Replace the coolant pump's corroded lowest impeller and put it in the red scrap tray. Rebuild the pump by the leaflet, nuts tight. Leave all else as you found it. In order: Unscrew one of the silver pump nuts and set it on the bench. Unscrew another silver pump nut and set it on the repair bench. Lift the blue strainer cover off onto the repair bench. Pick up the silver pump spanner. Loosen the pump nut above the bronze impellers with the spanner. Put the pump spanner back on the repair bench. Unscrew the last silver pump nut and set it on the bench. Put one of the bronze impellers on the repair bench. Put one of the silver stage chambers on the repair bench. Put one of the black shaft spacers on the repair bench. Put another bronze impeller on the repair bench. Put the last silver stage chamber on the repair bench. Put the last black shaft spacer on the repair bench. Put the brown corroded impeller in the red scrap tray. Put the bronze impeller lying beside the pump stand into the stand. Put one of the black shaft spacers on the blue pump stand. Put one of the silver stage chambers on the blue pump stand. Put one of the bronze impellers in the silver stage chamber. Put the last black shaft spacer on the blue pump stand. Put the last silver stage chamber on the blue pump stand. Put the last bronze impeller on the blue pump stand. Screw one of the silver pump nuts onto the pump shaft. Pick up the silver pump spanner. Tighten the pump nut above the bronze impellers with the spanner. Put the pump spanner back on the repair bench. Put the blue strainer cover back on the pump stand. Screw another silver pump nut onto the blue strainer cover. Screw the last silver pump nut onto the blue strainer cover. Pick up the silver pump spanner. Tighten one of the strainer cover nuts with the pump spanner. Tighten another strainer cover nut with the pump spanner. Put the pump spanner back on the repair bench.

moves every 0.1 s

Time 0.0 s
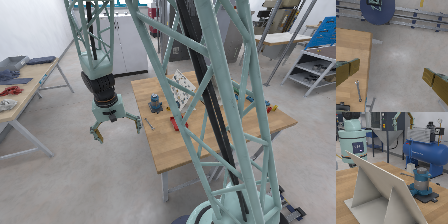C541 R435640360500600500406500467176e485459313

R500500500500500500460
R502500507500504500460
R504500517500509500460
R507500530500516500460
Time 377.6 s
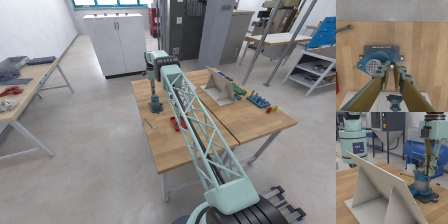C541 R463675523501600500487500599012e497568412

R499501500500541500500
R500501500500540500500
R499501500500538500500
R499501500500536500500
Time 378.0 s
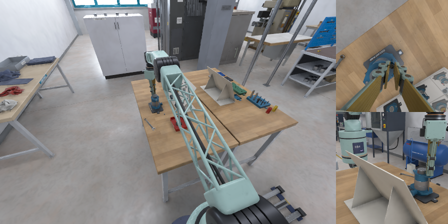C541 R463675523501600500546500589012e497569412

R499501501500527500500
R500501501501518500500
R500501501501509501500
R499501501500502501510
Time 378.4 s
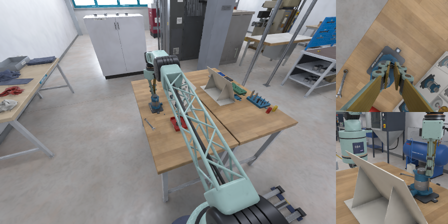C541 R463675523500600500565500576012e497568412

R499501501500500500505
hold
hold
hold
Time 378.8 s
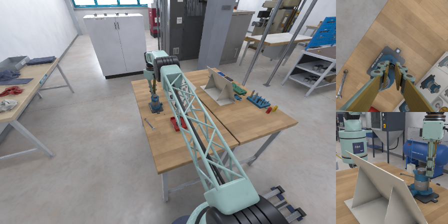C541 R463675523500600500565500576018e497568412

hold
hold
hold
R500491500
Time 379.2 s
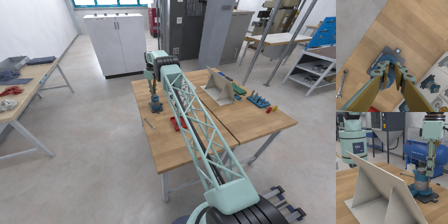C541 R463675523500600500565500576018e497568412

R500484500500499500500
R500486499500495500500
R500494500500488500500
R500500500499477500500
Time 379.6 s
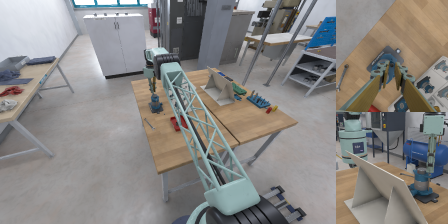C541 R463670523500600500554499584018e497565411

R500500500499468500500
R500500500500463500500
R500499500500461500500
R500499500500460500500
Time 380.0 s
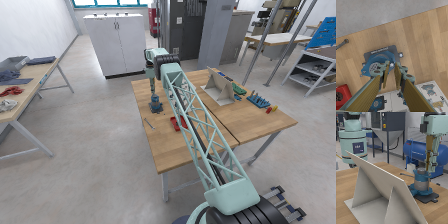C541 R463670523500600500500500600018e497566411

R500501501500460500500
R500500500500461500500
R500500500500460500500
R500501500500460500500
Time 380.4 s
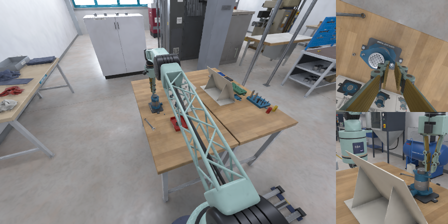C541 R463670523500600500441500581018e497566411

R500500500500461500500
R500499500500461500500
R500500500500460500500
R500500500500460500500
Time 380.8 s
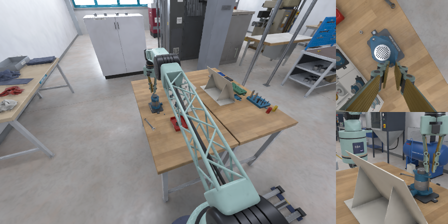C541 R463670523500600500405500532018e497566411

R500500500500461500500
R500500500500461500500
R500500500500460500500
R500500500500460500500
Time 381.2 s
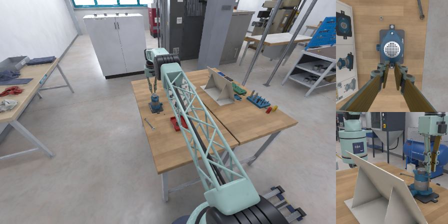C541 R463670523500600500404500472018e497566411

R500500500500461500500
R500500500500460500500
R500500500500460500500
R500500500500461500500
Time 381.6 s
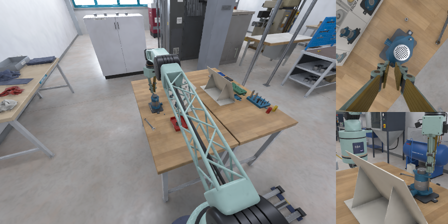C541 R463670523500600500438500422018e497566411

R501500500500460500500
R501500500500460500500
R500500500500461500500
R500500500500460500500
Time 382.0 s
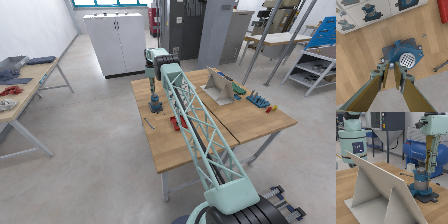C541 R463670523500600500495500400018e497567412

R500500499500460500500
R500501500500461500500
R500500500500461500500
R500500500500460500500
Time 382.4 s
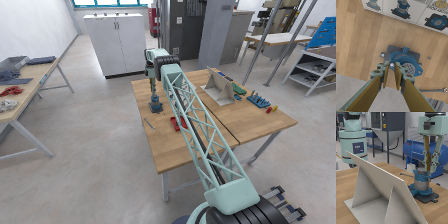C541 R463670523500600499553500415018e497567412

R500500500500460500500
R500500500500460500500
R499500500500462500500
R499499500500465500500
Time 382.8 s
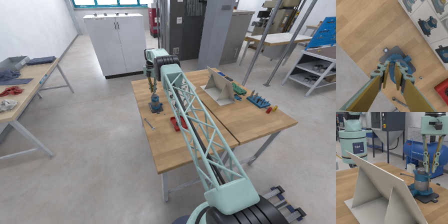C541 R463670523500600499592500460018e497567412

R500501500500473500500
R500504500500484500500
R500509500500493500500
R500514500
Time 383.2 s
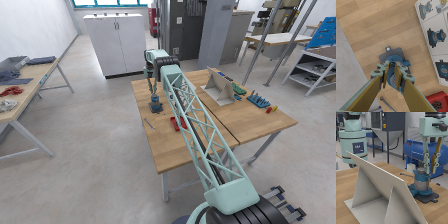C541 R463673523500600499598499482018e497568412

R500513500
R500506500501500500491
hold
hold
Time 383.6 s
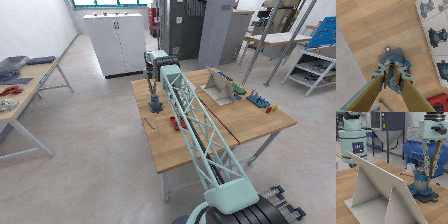C541 R463675523500600500598500482013e497569412

hold
hold
R500500500500500500496
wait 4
R500500500500509500500
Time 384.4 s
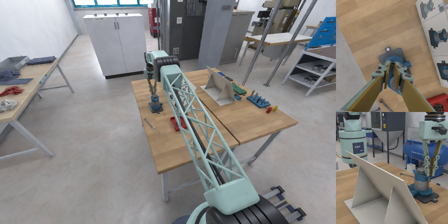C541 R463675523500600500598500480012e497568412

R500500500500519500500
R500500500500529500500
R500500500500536500500
R500500500500539500500
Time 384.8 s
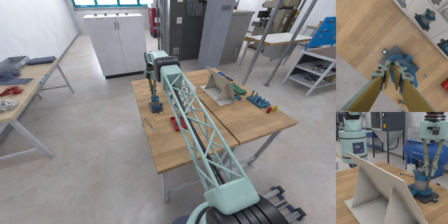C541 R463675523500600500578500437012e497569412

R500500500500539500500
R500500500500539500500
R500500500500539500500
R500500500500539500500
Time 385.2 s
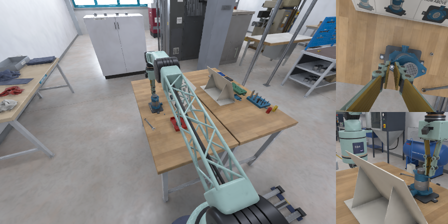C541 R463675523500600499528499404012e497570412

R500500500501539500500
R500500500501539500500
R500500500500539500500
R500500500500539500500
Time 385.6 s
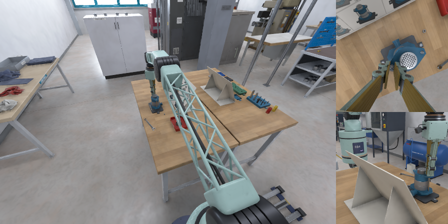C541 R463675523500600500469500405012e497568412

R500500500500539500500
R500500500500539500500
R500500500500539500500
R500500500500539500500
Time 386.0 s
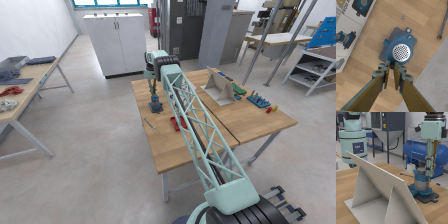C541 R463675523500600500420500440012e497568412

R500500500500538500500
R500500500500539500500
R500500500500539500500
R500500500500539500500
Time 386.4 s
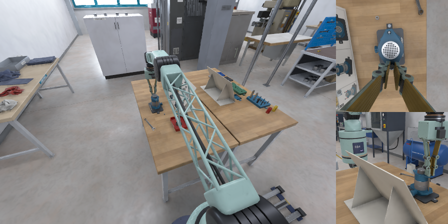C541 R463675523500600500401500488012e497568412

R500500500500539500500
R500500500500539500500
R500500500500539500500
R500500500500539500500
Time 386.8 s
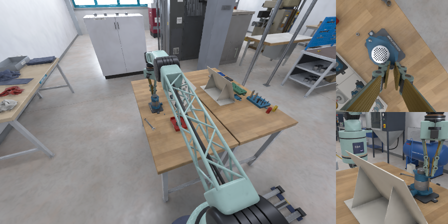C541 R463675523500600500412500547012e497568412

R500500500500538500500
R500500500500538500500
R500500500501539500500
R500500500501539500500
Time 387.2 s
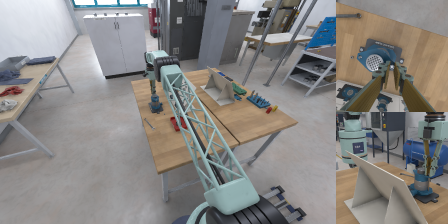C541 R463675523500600500460500592012e497568412

R500500500500539500500
R500500500500539500500
R500500500501539500500
R500500500501540500500
